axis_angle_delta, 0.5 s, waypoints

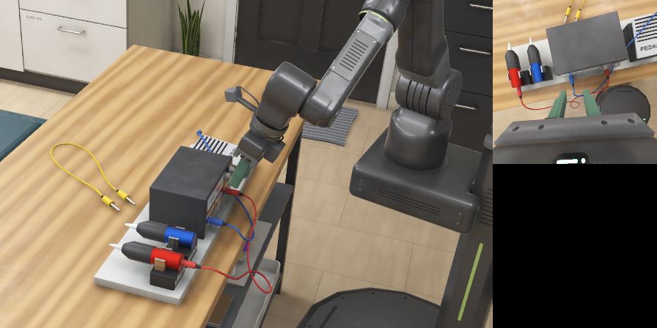R 272 500 166, 34 3 -94, 8 -100 0, 32. Base. Camera -294 1635 962, 38 -77 -52, -87 -48 8

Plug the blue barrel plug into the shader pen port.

position: 7.7 -8.7 4.4; rotation: -0.01 0.00 -1.00 22.6
base: 0.0 0.0 0.0
